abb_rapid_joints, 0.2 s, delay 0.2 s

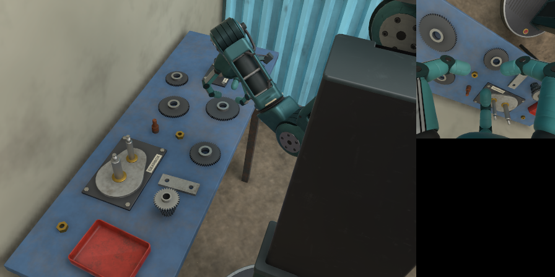R joints -68 15 113 -38 -105 -131, 281 326 191, 0 0 -100, -100 -2 0, 48, tips 0 -32 136, 27 16 136, -28 16 137. Torso joints 817. Base. Camera -497 100 897, 64 23 -74, 37 -93 3
MoveAbsJ [-68.0,14.7,113.0,-37.6,-105.4,-130.9], vmax, fine, tool0;
g_MoveTo 47.8;
Set_thumb [0.0,-32.4,136.3];
Set_index [27.4,15.8,136.1];
Set_middle [-28.1,16.2,136.8];
Set_torso [816.7];
Set_base [0.0,0.0,0.0];

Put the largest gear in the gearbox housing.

MoveAbsJ [-68.1,14.7,113.0,-37.7,-105.4,-130.9], vmax, fine, tool0;
g_MoveTo 47.6;
Set_thumb [0.0,-32.5,136.3];
Set_index [27.4,16.4,136.2];
Set_middle [-28.4,16.3,136.9];
Set_base [0.0,0.0,-9.1];
